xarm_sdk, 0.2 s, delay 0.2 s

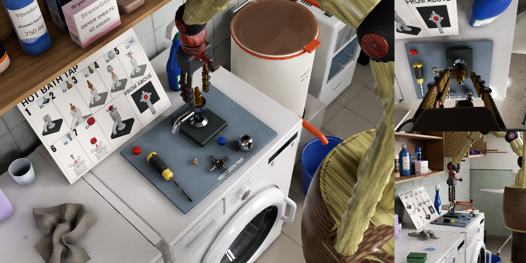R 615 168 169, -2 0 -100, 22 -97 0, 56. Camera -269 647 1296, 54 -28 -79, -52 -85 -5
arm.set_servo_cartesian([614.8, 168.3, 169.2, -179.9, 1.0, 13.0])
arm.set_gripper_position(363)

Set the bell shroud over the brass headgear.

arm.set_servo_cartesian([582.5, 152.3, 214.5, -179.8, -3.2, 12.8])
arm.set_gripper_position(385)
